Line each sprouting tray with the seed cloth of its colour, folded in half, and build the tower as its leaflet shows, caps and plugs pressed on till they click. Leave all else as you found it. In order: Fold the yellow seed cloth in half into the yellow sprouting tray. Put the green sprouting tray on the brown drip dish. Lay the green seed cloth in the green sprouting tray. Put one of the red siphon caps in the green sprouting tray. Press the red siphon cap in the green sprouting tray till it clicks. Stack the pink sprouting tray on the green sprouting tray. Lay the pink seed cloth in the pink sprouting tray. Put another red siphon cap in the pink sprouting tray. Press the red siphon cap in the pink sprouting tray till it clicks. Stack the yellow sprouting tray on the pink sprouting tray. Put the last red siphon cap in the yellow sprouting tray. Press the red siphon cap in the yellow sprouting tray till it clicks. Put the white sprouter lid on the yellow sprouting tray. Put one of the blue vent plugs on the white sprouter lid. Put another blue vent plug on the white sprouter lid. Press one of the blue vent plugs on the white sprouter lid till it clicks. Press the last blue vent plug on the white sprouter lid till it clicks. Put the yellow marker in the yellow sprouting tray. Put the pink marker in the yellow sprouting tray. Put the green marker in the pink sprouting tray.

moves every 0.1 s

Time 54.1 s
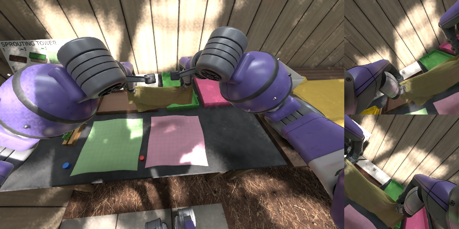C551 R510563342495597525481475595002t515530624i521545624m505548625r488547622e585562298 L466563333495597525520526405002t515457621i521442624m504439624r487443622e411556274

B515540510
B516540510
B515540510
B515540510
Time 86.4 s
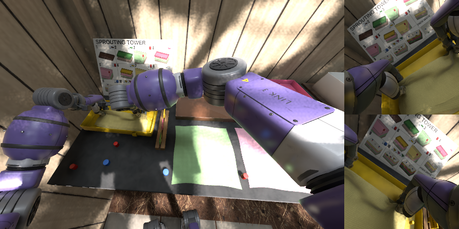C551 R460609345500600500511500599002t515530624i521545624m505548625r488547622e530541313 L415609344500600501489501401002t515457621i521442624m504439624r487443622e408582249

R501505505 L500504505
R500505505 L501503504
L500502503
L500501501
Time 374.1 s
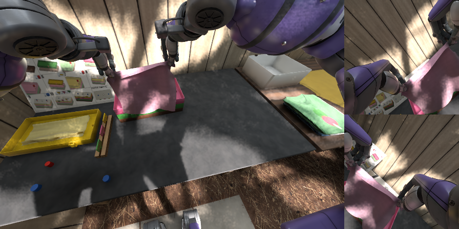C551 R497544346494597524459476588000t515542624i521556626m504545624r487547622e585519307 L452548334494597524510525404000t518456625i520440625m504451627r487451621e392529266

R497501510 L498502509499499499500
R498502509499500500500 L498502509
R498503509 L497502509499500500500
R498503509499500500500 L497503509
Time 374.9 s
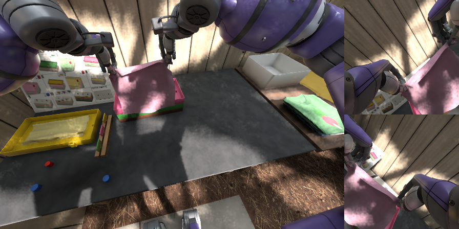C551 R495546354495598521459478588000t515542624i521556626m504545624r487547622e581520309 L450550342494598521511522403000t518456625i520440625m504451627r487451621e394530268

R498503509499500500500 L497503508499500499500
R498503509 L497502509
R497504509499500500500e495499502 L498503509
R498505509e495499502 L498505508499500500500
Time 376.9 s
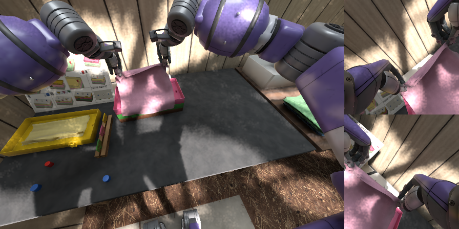C551 R490559372496599514458486590000t515542624i521556626m504545624r487547622e571525313 L445563358496599514511514402000t518456625i520440625m504451627r487451621e399535273

R498507507499500500500 L498506506499500499500
R498505508 L498505506
R498504508 L498505507e502498502
R498505507 L498505507
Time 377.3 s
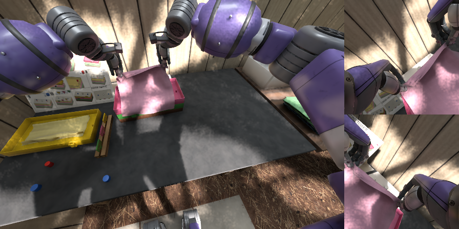C551 R490562375497599513458487590000t515542624i521556626m504545624r487547622e569527313 L445565361497599513511513402000t518456625i520440625m504451627r487451621e400535274

R498505507499500500500 L499504507
R498506507 L499504507499500500500
R498505507 L498504507
R499505508 L498505507
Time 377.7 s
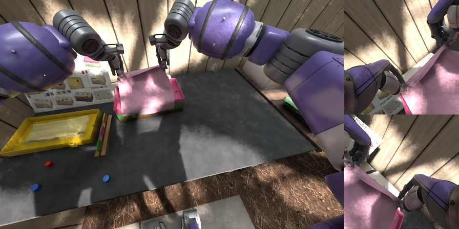C551 R489564378497599512458488590000t515542624i521556626m504545624r487547622e567528314 L444567364497599512511512401000t518456625i520440625m504451627r487451621e402536275

R499504508 L498505506
R498504507 L498504506
R498503504 L499503504
hold
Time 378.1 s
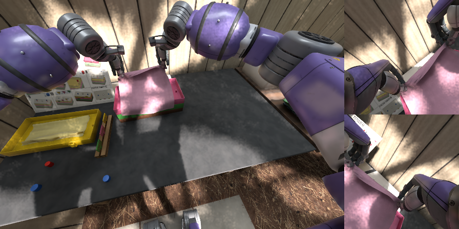C551 R488566381497599512458487590000t515542624i521556626m504545624r487547622e565529314 L443569367497599512511512401000t518456625i520440625m504451627r487451621e403536276

hold
hold
hold
hold
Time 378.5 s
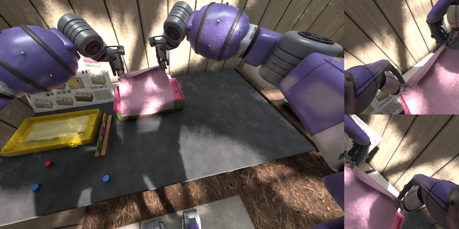C551 R488566381497599512458487590000t515542624i521556626m504545624r487547622e565529314 L443569367497599512511512401000t518456625i520440625m504451627r487451621e403536276

R500502503 L499501503
R499503506 L498503507
R498504508 L498505508
R498505508e493498502 L498505508501500500500
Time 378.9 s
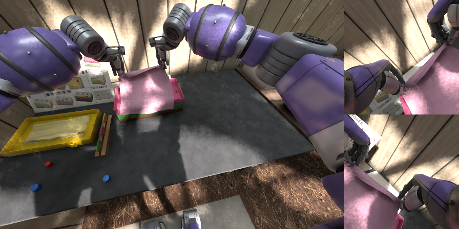C551 R488568383497599512458488590000t515542624i521556626m504545624r487547622e563529315 L442571369497599512511512401000t518456625i520440625m504451627r487451621e404537277

R498505508501500500500 L498504508
R498503508 L498504507501500501500
R498504508501500500500 L498504507501500501500
R498504507 L498504508
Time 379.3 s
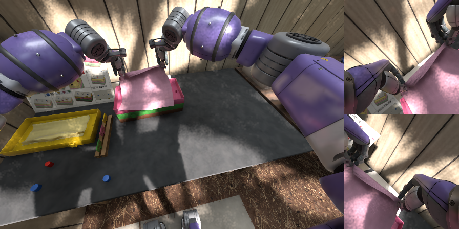C551 R487569387497599514458486590000t515542624i521556626m504545624r487547622e561529315 L442572373496599514511514402000t518456625i520440625m504451627r487451621e406538278

R498505507501500500500 L498504508501500500500
R499504508 L499504507
R498503507502500501500 L498503507502500500500
R498502507 L498503507502500501500
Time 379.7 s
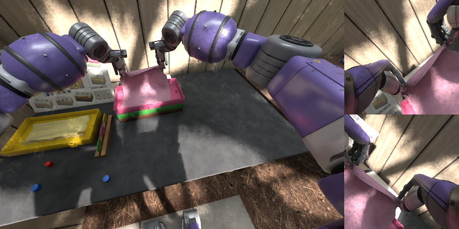C551 R486571390496599515458484590000t515542624i521556626m504545624r487547622e558531315 L441574376496599516511516402000t518456625i520440625m504451627r487451621e407539279

R498502507502501500500 L498503507502500501500
R498502507502500500500 L499503507502500500500
R498503507502500501500 L498502507502500500500
R499503507502500501500 L498502507502500501500
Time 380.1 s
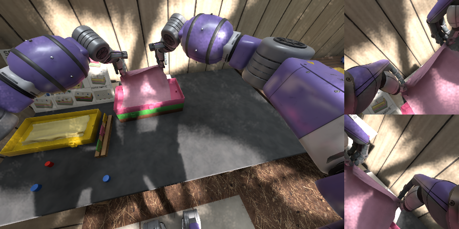C551 R485572394495598518459482589000t515542624i521556626m504545624r487547622e556532316 L440575379495598518511519402000t518456625i520440625m504451627r487451621e409540280

R498503506 L499502506502500501500
R499502506502500500500 L498502506502500500500
R498502507 L498502507502500500500
R499502507502500501500 L498502507
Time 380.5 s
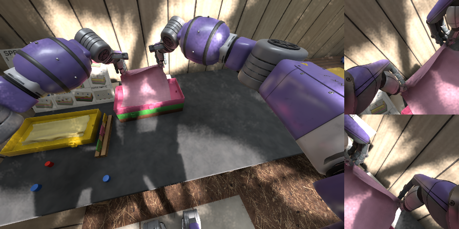C551 R484573396495598520459479589000t515542624i521556626m504545624r487547622e554532316 L439576382495598521511521403000t518456625i520440625m504451627r487451621e410540281

R499501504 L499501504501500501500
hold
hold
R500500500
hold
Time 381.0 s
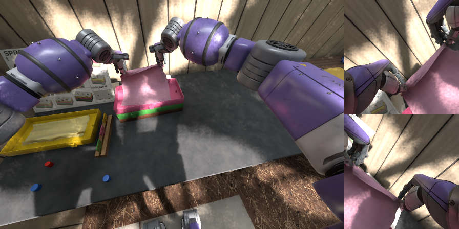C551 R484573397494598521459478589000t515542624i521556626m504545624r487547622e554533316 L439576383494597521511522403000t518456625i520440625m504451627r487451621e411540281

R501501499499500499500 L500501500499500499500
R501502496497501499500 L501502498497500499500
R500502493496501499500 L501502497496501499500
R501503492496501499500 L500502496496501499500
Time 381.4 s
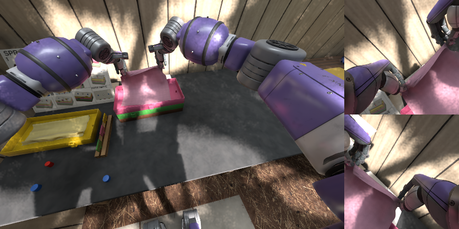C551 R484574395496598518459482590000t515542624i521556626m504545624r487547622e554533316 L439577382495598518510518402000t518456625i520440625m504451627r487451621e411540282

R501503493496501499500 L500503496496500498500
R501503493496501499500 L501503496496500498500
R500503492496500499500 L501502496496501499500
R502503492497500499500 L501502496497501499500
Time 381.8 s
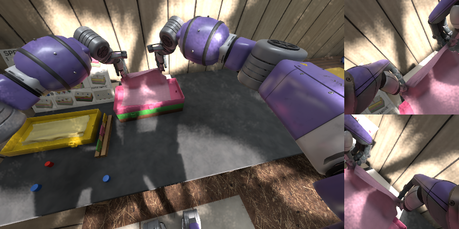C551 R485575391497599512460488591000t515542624i521556626m504545624r487547622e554533316 L440578380498599512510512401000t518456625i520440625m504451627r487451621e411540282

R502503491497501499500 L501502495497500500500e498496499
R502503491497501499500 L501502494497500500500
R502502491 L500501494498501499500
R502502491498500499500e506497499 L501502494498501499500
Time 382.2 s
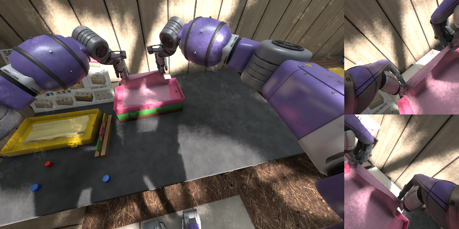C551 R486576387499600508461492592000t515542624i521556626m504545624r487547622e556533316 L440579377499600508509508401000t518456625i520440625m504451627r487451621e410539281

R501503491497500499500e503495500 L501502495498500500500
R501503491497501500500e503499500 L501502495497500500500
R502503491497501500500 L501503494497501499500
R502503491 L501502494498501499500
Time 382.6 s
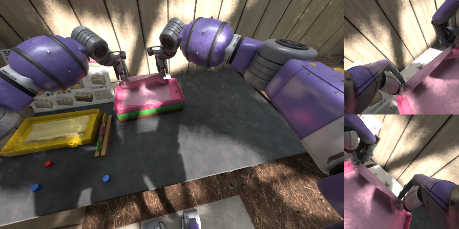C551 R486578384499600505462495592000t515542624i521556626m504545624r487547622e558532315 L441580375499600505509505400000t518456625i520440625m504451627r487451621e409539281

R502503491498500499500 L501502495498500499500
R501504491498501499500 L501503495498500500500
R501504492498501500500 L501504495498501500500
R502504493 L500504494
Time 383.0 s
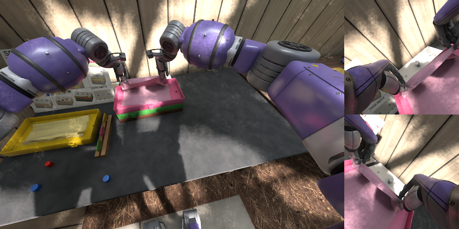C551 R487579380500600502462498593000t515542624i521556626m504545624r487547622e560533315 L441581373500600502508502400000t518456625i520440625m504451627r487451621e409539280

R502504493498501500500 L501503494499501500500
R501504492 L501503495498501500500
R501505492498501499500 L501504495498501499500
R502505493 L501504495
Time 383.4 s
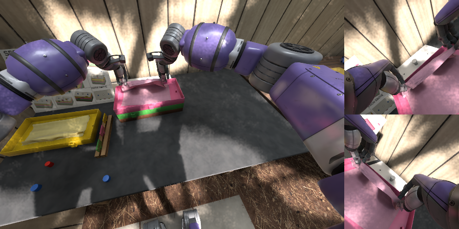C551 R488581376501600500464501593000t515542624i521556626m504545624r487547622e562534315 L442583370501600500506500400000t518456625i520440625m504451627r487451621e407540279

R501504493498500500500 L500504495499501500500
R501504492498501500500 L500504494498501500500
R502504492 L501504494
R502505493499501499500 L501504495498500500500
